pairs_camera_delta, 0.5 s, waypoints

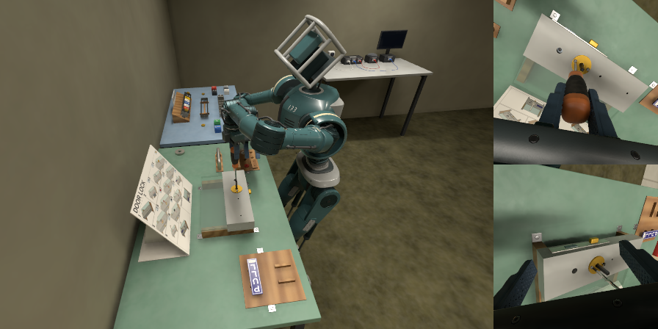R 26 -40 1261, 8 99 8, 41 4 -91, 110. L -50 -44 1110, 2 81 59, 46 52 -72, 28. Base. Camera 887, -1 -81 -59

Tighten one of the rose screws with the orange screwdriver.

R: position x=+0 y=+0 z=+0 | L: position x=+2 y=+6 z=+4 rotation rx=+0.4 ry=+15.2 rz=+11.9 grip=-28
